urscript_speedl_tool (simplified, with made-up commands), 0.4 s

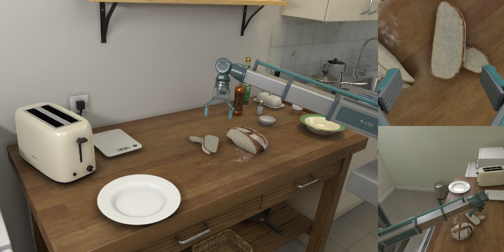R 165 555 1369, -6 95 -31, -100 -6 0, 96. Base. Camera 684, 3 40 91, 100 -6 0

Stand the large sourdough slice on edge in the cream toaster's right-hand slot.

speedl(in_tool([-0.122, -0.006, 0.029, -0.01, 0.05, 0.27]), a=5)
rq_move(0)
set_base([0.000, 0.000, 0.000])
